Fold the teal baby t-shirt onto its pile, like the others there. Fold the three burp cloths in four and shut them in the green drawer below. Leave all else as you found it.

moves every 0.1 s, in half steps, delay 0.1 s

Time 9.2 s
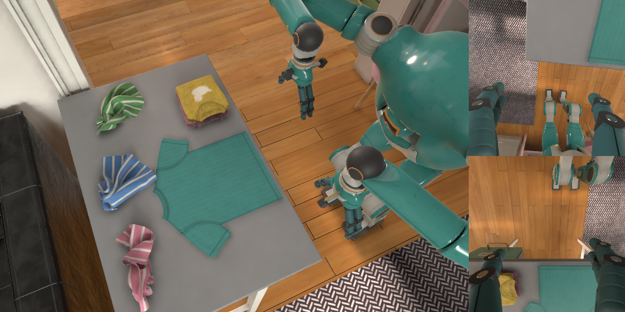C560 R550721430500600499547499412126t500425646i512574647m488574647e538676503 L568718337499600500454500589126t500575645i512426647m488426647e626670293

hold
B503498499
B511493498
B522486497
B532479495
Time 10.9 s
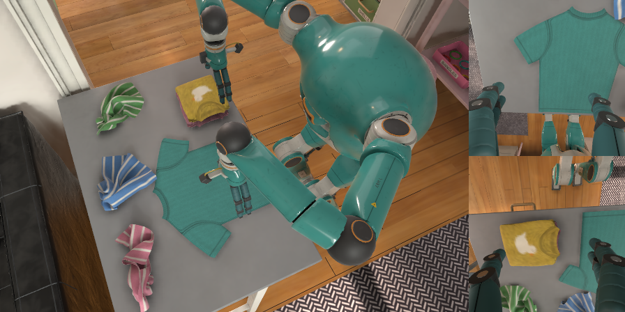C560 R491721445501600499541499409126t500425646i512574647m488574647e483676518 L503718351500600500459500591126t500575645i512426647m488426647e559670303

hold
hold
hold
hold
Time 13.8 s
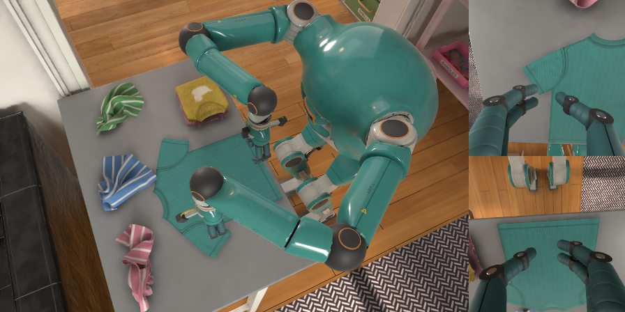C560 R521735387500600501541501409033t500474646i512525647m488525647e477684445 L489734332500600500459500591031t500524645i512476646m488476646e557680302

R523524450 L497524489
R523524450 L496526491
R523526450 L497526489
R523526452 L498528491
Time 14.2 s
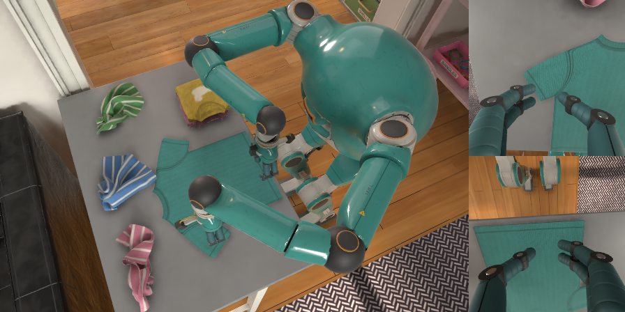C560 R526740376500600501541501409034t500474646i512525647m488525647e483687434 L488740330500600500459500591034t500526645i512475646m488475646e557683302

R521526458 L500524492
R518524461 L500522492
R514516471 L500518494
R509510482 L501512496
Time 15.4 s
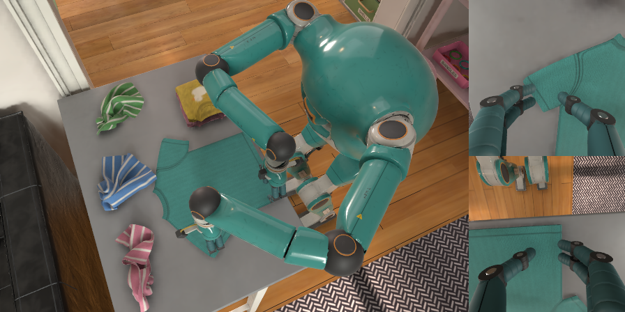C560 R531748366500600500541500409034t500474646i512525647m488525647e488691426 L488748327500600500459500591034t500526645i512475646m488475646e557686301

R500524500 L501524498
R499526502 L501524498
R499524502 L502526499
R500522500 L502522501
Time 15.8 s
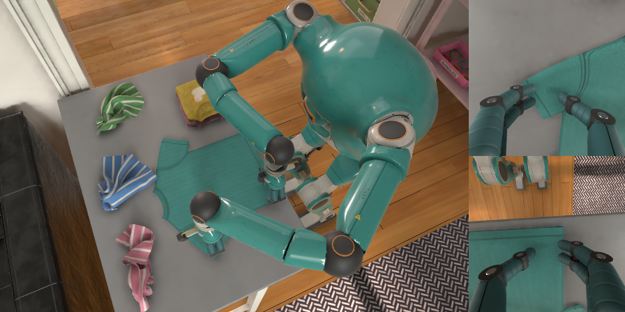C560 R531753366500600500541500409034t500474646i512525647m488525647e488694426 L488753327500600500459500591034t500526645i512475646m488475646e557688301

R500516500 L500514500
R500510500 L500510500
hold
hold
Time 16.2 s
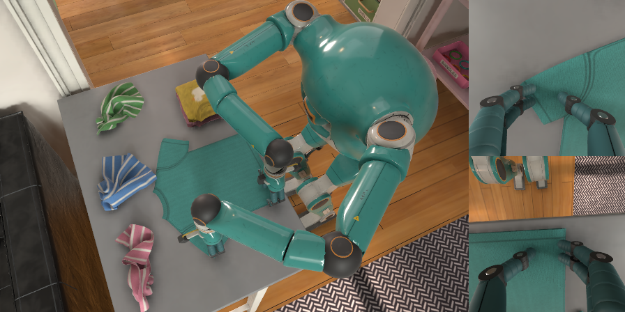C560 R531755366500600500541500409034t500474646i512525646m488525647e488696426 L489755327499600500459500591034t500526645i512475646m488475646e557689301

hold
R500504500 L501504498
R500506500 L500506500i500500501m500500501
Lt500501501
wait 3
R499506504t500504500i500497500m500496500 L498506501t500496500i500505500m500505500
R497506505t500505500i500496500m500495500 L497506503t500494500
R496506507t500505500i500495500 L497506505i500506500m500505500
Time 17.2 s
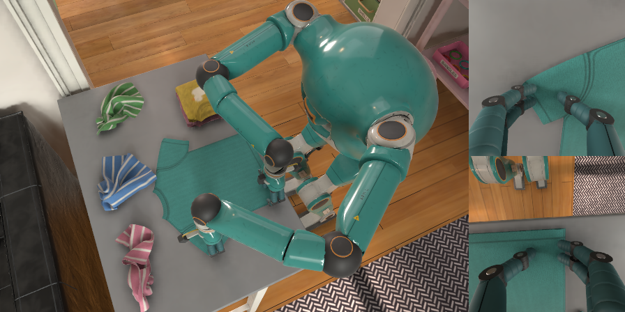C560 R531755366500600500541500409029t500476645i512523646m488522647e488696427 L488755327499600500459500591028t500523646i512478647m488478647e557689301

R496506507t500505500i500496500m500495500e497494503 L498506506t500494500i500505500m500505500
R497506505t500505500i500496500m500495500 L498506506t500494500i500505500m500505500
R497506505t500505500i500496500m500495500 L497506505t500494500i500505500m500505500
R496506507t500505500i500496500m500495500 L497506505t500494500i500505500m500505500
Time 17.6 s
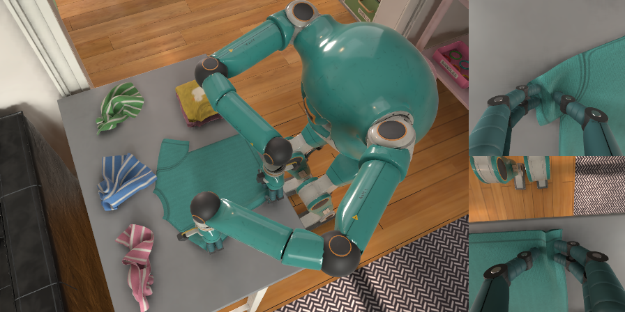C560 R531755367500600500541500409018t500482645i512518646m488517646e487695428 L488755328499600500459500591016t500516646i512484647m488484647e556689301

R496506507t500504500i500496500m500495500 L498506506t500494500i500505500m500505500
R496506507t500504500i500496500m500495500 L498506506t500495500i500505500m500505500
R498506508t500504500i500496500m500495500 L497506505t500495500i500505500m500505500
R498506506t500504500i500496500m500496500 L497506505t500495500i500505500m500505500
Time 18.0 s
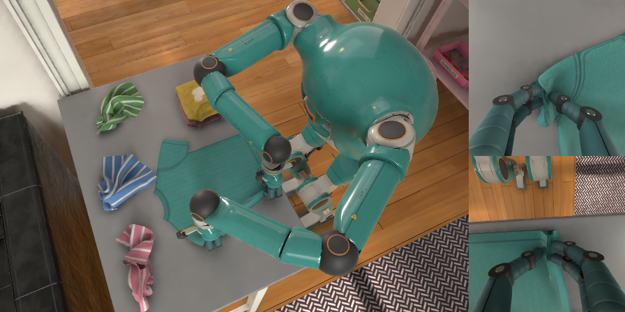C560 R530755369500600500541500409008t500487645i512513646m488512646e486695429 L487755330499600500459500591003t500510646i512490647m488489646e555689302

R497506505t500504500i500496500m500495500 L498506506t500495500i500505500m500505500
Lt500495500i500505500m500505500
Rt500504500i500496500m500495500 Lt500494500i500506500m500505500
R499506502m500495500 Lt500499499i500507499m500506499
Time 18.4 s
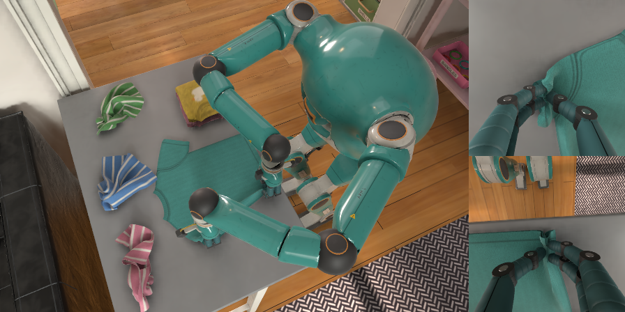C560 R530755369500600500541500409001t500490645i512510646m488508647e486695429 L487755330499600500459500591000t500507647i512492648m488492648e555689302

Rt500500501i500496501m500495500 Li500503499m500507499
Rt500499500i500496500m500499499 Lt500488494i500510495m500509496
Ri500494500 Lt500477489i500516492m500515492
Ri500494499 Lt500471483i500521488m500520488
Ri500494500m500499500 Li500521489
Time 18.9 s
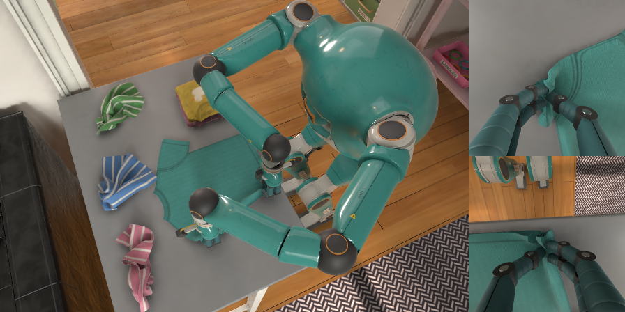C560 R530755369500600500541500409000t500489646i512506647m488508647e486695429 L487755330499600500459500591000t500507646i512494647m488494647e555689302

Rt500509496i500493497m500493497
Rt500519491i500487493m500485494
R499506504500500500500t500526486i500481489m500480490 L500504500
R499502502t500525486 L500498500499500498500
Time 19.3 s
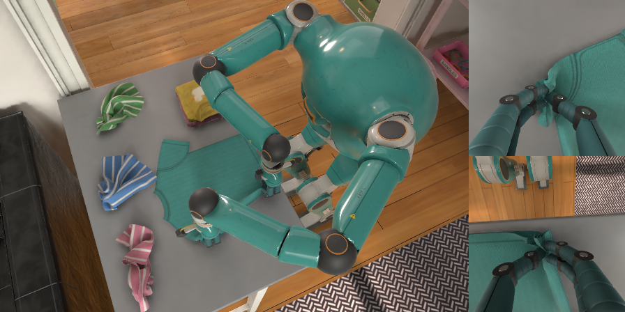C560 R530755370500600500541500409000t500491645i512504646m488504646e486695430 L487755331499600500459500591000t500506646i512495647m488494647e555689302

R499498502498500499500 L499488504
R499494502496500499500 L496474507496500499500
R499490502495500497500 L495464511494500498500
R499488504493500496500 L492462514493500496500
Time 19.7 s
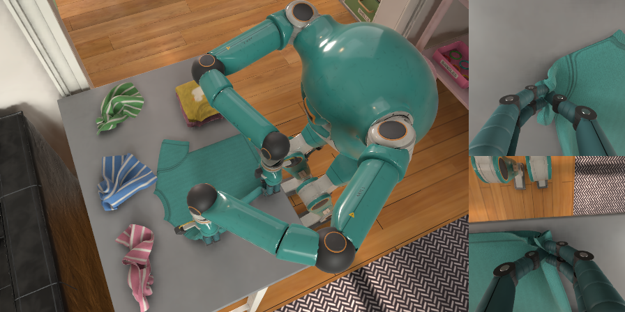C560 R529754370502600497541496409000t500492645i512504646m488504646e485695431 L486749332501600497459503591000t500506646i512495647m488494647e553687304

R499490504493500496500 L491464518493500496500
R497492503489500495500 L489464524489500495500
R499494504487500494500 L488468528487500494500
R498494506487500494500 L486472531485500494500
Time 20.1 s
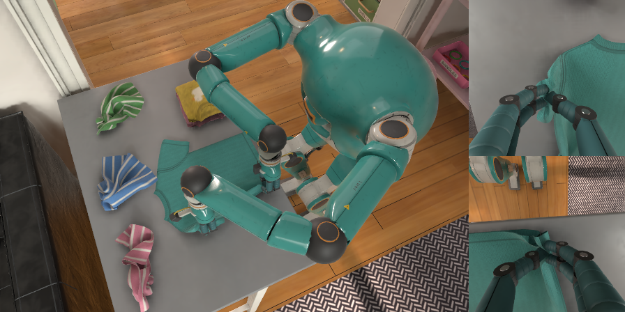C560 R529752370504599490541489409000t500492645i512504646m488504646e482695436 L484743336504599490459511591000t500506646i512495647m488494647e547683309

R498496506486500492500 L485478533485500494500
R497496503486500492500 L484482535483500493500
R497498505486500492500 L484488537484500492500
R498498506485500494500 L483490535485500494500
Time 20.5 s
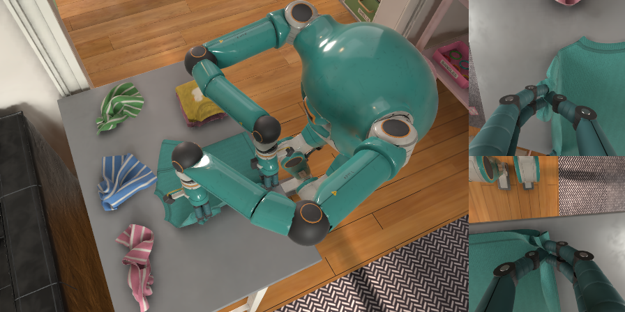C560 R529751371510597479540477411000t500492645i512504646m488504646e478698443 L481739344510597479460523589000t500506646i512495647m488494647e538681318

R499498504487500494500 L486494531487500494500
R499498502491500496500 L490496522491500496500
R498500501495500497500 L494500513
L497500505498500499500
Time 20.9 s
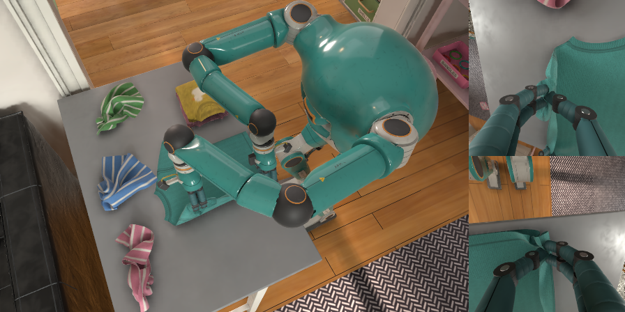C560 R528751372513595472539469413000t500492645i512504646m488504646e477700447 L479738349513595472461530587000t500506646i512495647m488494647e533680325

L499500502
hold
hold
hold
R499500502498500499500 L498502508498500499500e496490509
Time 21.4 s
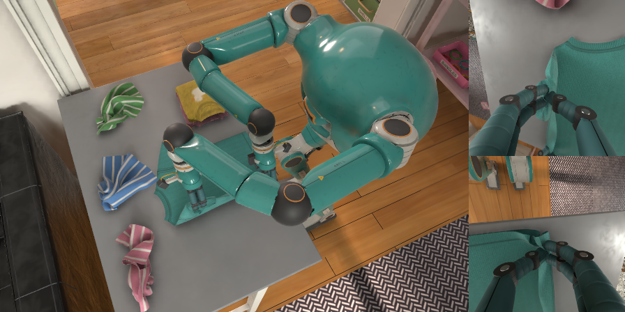C560 R528751372513595472539469413000t500492645i512504646m488504646e476700448 L479738349513595472461531587000t500506646i512495647m488494647e533680325

R499500502496500499500 L494504515496500499500e488484522
R499500504492500498500 L489506524493500496500e483484535
R499502504489500495500 L486508529491500496500
R499504504489500495500 L485514533489500495500
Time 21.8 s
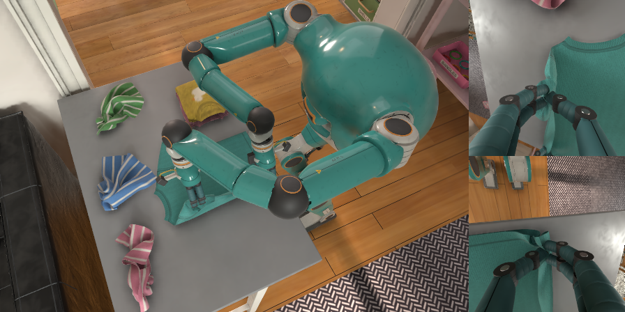C560 R528751372514594468538465415000t500492645i512504646m488504646e476702451 L477739352515594468461535585000t500506646i512495647m488494647e529677332

R499502504489500495500 L486514531489500495500e474500553
R499502504487500494500 L487518532488500497500e475496555
R498502506487500494500 L486520529488500497500e480502553
R497502503489500495500 L489522526491500496500
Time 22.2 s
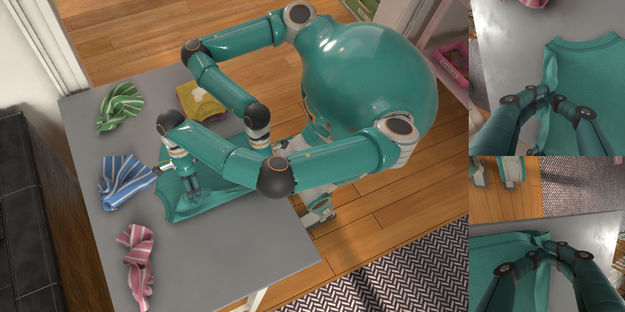C560 R528751373518590460537456418000t500492645i512504646m488504646e474705457 L474742359518590461463543582000t500506646i512495647m488494647e524678343

R499504504489500495500 L490524522491500496500
R499504504487500494500 L491526518490502497500
R499504504487500493500 L493524517490502497500
R499504504489500493500 L494520513492500498500
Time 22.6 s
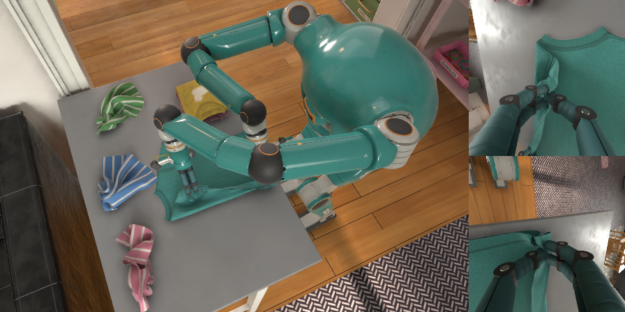C560 R528752373521585452535447422000t500492645i512504646m488504646e474709464 L472747363520587454465550579000t500506646i512495647m488494647e521682352

R499504504491500496500 L496520509494500498500
R499502502492500498500 L497514505494500498500
R499502502 L499508504
R499502502498498499500 L499504502
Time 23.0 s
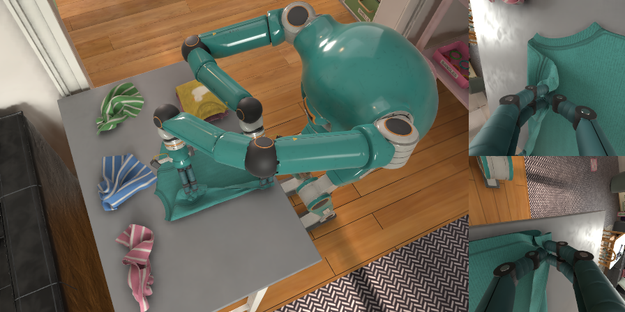C560 R528752374523581447533442426000t500492645i512504646m488504646e474712467 L471751365522584450465554577000t500506646i512494647m488494647e520685356

hold
L500500500501500498500
hold
hold
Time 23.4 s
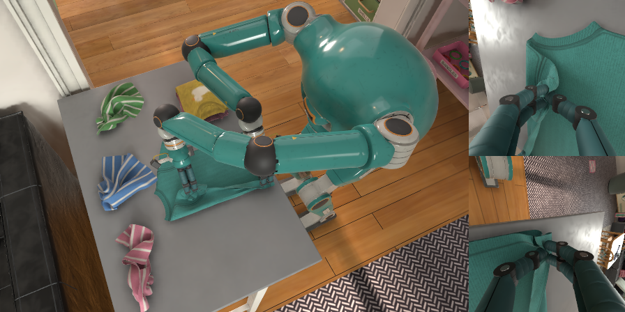C560 R528753374524581446534441426000t500492645i512504646m488504646e474712468 L471751365522584450466554577000t500506646i512494647m488494647e520685357

hold
Lt500473484m500520489
Rt500517491i500488493m500490494 Lt500481488i500514492m500514492
R501498498t500502497i500501498m500503499 Lt500498496i500500497m500500497
Rt500491500i500512500m500513501 Lt500511499i500489499m500490499
Rt500488501i500513500m500514501 Lt500514500i500488500m500488500
Rt500488502i500512501m500512501 Lt500514501i500488501m500488501
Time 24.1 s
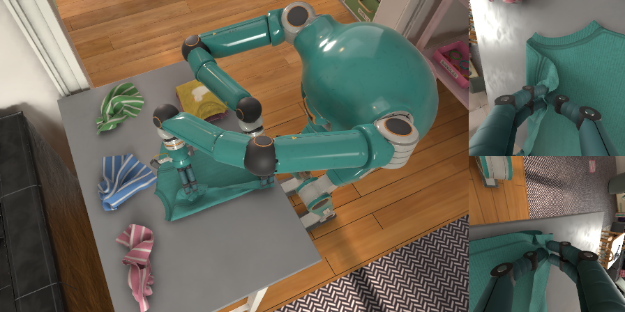C560 R528752374524581447534441426015t500483645i512515646m488516646e474712468 L471751365522584450466554577015t500517645i512485646m488485646e520685357

Rt500495501i500506501m500505501 Lt500506501i500495501m500495501
Ri500502500 Lt500501501
Rt500501500
R499498502 L500498500t500499500
L499498502
R500496500
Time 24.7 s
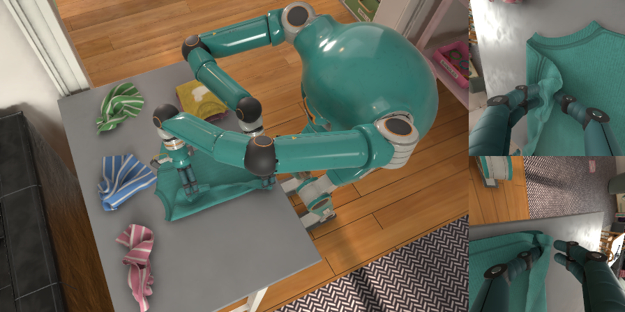C560 R528752374524581446534441426020t500481645i512518646m488519647e474712468 L471751365522584450466554577021t500519646i512482647m488481647e520685357

L499498502
R498498501502500501500 L498498501502500501500
R497500503504500501500 L497500503503500503500
R496500507508502502500 L496502507505500503500
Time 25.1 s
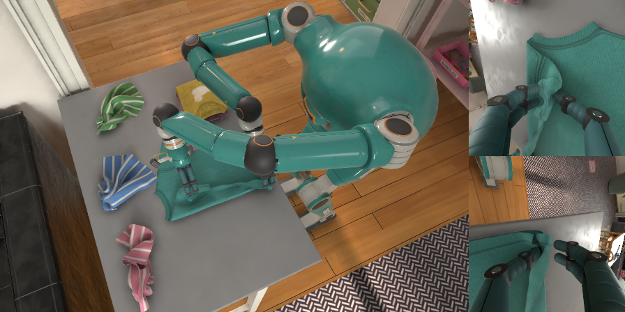C560 R527752374524582447534442426020t500481645i512519646m488519647e473711467 L471751366522584451465554577021t500519646i512482647m488481647e520685357

R495500511509502504500 L494502513509500504500
R494500515511500505500 L493502517511500505500
R491502518511500505500 L492502521509500504500
R490502522511500505500 L489502524510500503500
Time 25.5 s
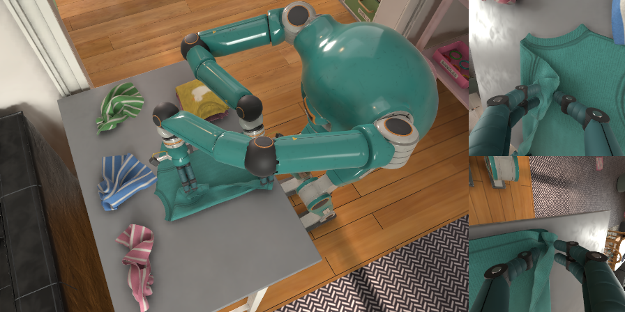C560 R526752377521586453535448422020t500481645i512519646m488519647e473708467 L469751369519588457464547580021t500519646i512482647m488482647e520685356

R489502524511500505500 L489502526511500505500
R490500522513500506500 L489502524511500505500
R491500520515500506500 L490502522513500506500
R490500522516500508500 L489502524513500506500
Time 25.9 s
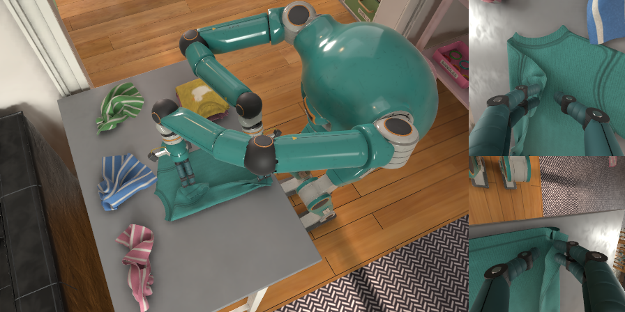C560 R524752382518590461537457417020t500481645i512519646m488519647e472704467 L467751374516592464462540584021t500519646i512482647m488482647e520685357

R490500522516500508500 L489500524513500506500
R490500522515500506500e498474493 L489500526515500506500
R489500524515500506500 L489500524515500506500
R487500526515500506500 L489502524513500506500
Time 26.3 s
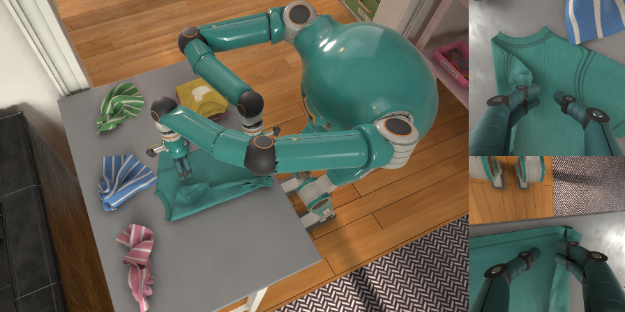C560 R522752387513595471539469413020t500481645i512519646m488519647e472699465 L465752380512596473461529587021t500519646i512482647m488482647e520685357

R490500522515500506500 L490500522511500505500
R492500516511500505500 L491500518509500504500
R495500511507500504500 L495500511
L498500506
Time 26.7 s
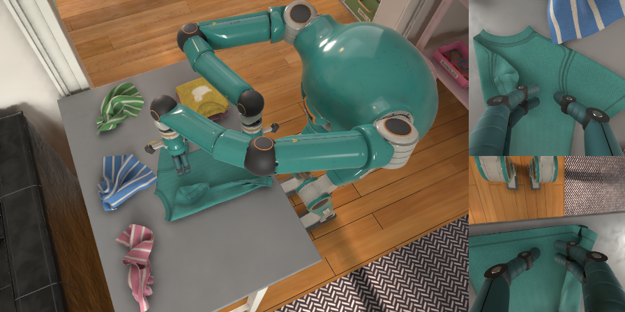C560 R520752392509598480540478411020t500481645i512519646m488519647e472697464 L462752384509598481460521589021t500519646i512482647m488482647e520686357

R499500502 L499500502502500501500
hold
L500500500
Rt500496500i500503500m500503499 Lt500503500i500497500m500497500
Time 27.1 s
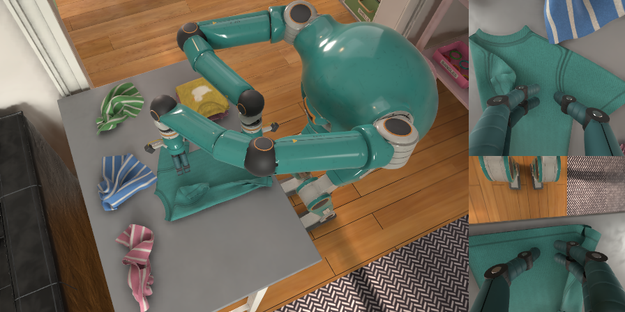C560 R519752392508598481540479411020t500481645i512519646m488519647e472697464 L462752385508598481460520589021t500519646i512482647m488482647e520686357

R501494498502500501500t500488500i500512500m500512499 L501494498502500501500t500512500i500488500m500489500
R503488497504500501500t500486500i500514500m500514500 L503488497503500503500t500514500i500486500m500486500
R506478493507500504500 L506478491507500504500
R507472489511500505500 L509474488509500504500
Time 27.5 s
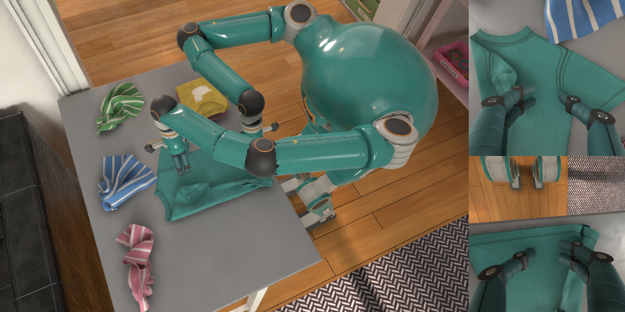C560 R520750392507598484540482410046t500468645i512531646m488531647e472695461 L463749384507599484460517590046t500532646i512469647m488469647e521684353

R508474484513500506500t500498500 L510476484511500505500
R511482480513500506500 L513480481513500506500
R515490473516500508500 L517488474519500507500
R517496465520500509500 L521494466523500508500
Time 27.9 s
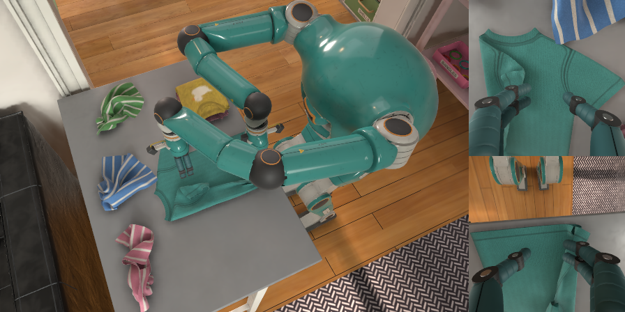C560 R522746389504600492541492409049t500466645i512533646m488533647e475690450 L465745381503600492459508591050t500534646i512467647m488467647e525682340

R522498456522500510500 L525498461523500508500
R523498450524500511500 L528500458525500509500
R523500452524500511500 L528500456524500511500
R522500456522500512500 L526500455524500511500
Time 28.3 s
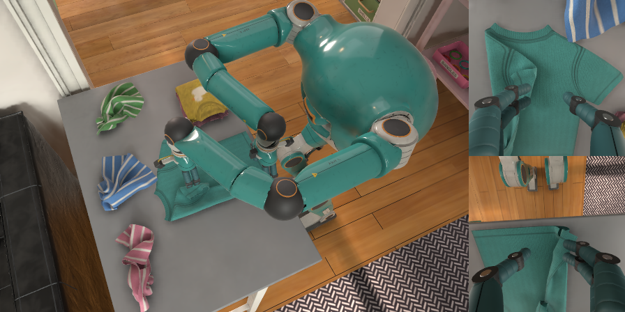C560 R527745378495599512540513409049t500466645i512533646m488533647e485687431 L471745372495599511460487591050t500534646i512467647m488467647e534684322

R517502467520500511500e549480439 L522500464521500508500
R512502478516500508500e541476455 L517504474519500507500
R506510485513500506500e534486464 L514510479515500506500
R505518489509500504500e525492476 L511516480511500505500
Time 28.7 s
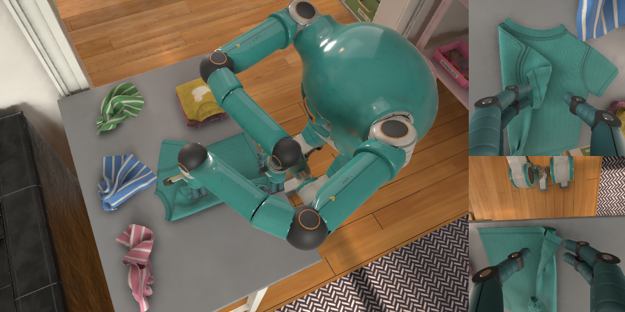C560 R529746373489597524539526412049t500466645i512533646m488533647e494683420 L475745366489596524461474588050t500534646i512467647m488467647e544687311

R504524493509500504500e522500479 L508520486509500504500
R502524494507500504500 L506520491508500502500
R501522496505500503500 L505518495506500502500
R501514498 L501512496506500502500
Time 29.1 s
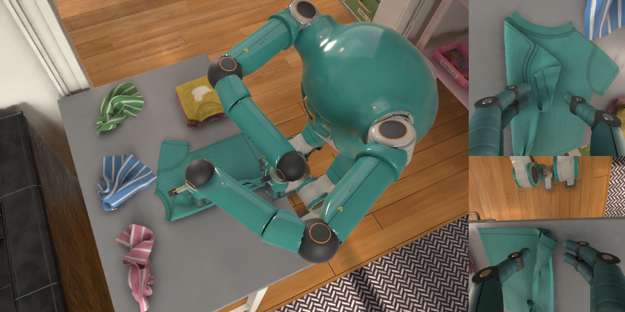C560 R530751372486594531538533414049t500466645i512533646m488533647e498685416 L477749364486594530462467586050t500534646i512467647m488467647e548690308

R500506500502500501500 L501506498
R500502500
hold
hold
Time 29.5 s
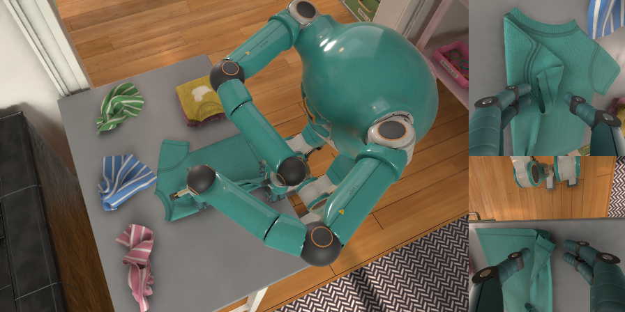C560 R530752372486594531538534414049t500466645i512533646m488533647e499685415 L477750363486594532462465586050t500534646i512467647m488467647e548691307

R499500504 L497502503
R498500508 L496502507
R497500512 L493502513
R496500514 L492502516
R494498515 L489502518e487494511
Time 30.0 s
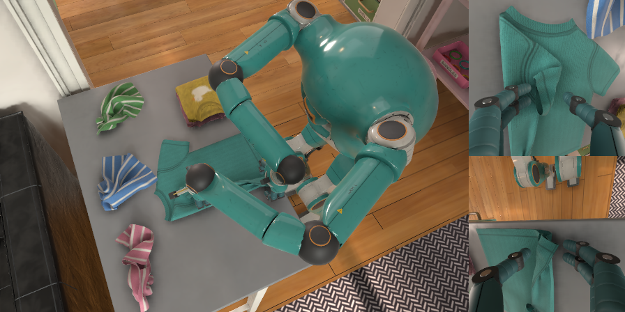C560 R530752374486594531538534414049t500466645i512533646m488533647e497685417 L476751365486594532462465586050t500534646i512467647m488467647e546692309

R493498517 L489502520
R493494519 L489500520
R491492518 L489500520
R492490516 L486500521
